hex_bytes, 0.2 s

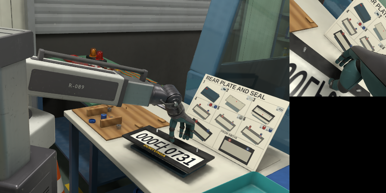R 177 572 1145, -4 100 -1, 68 3 73, 48, tips 15 16 122, 21 78 123, 4 79 123, -13 79 119, -28 80 107. Base. Camera 1444, 3 34 94, 100 -8 0

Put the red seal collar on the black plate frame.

7FB7F87588008008007C1800800800800800800800800800800800800800800800800800800
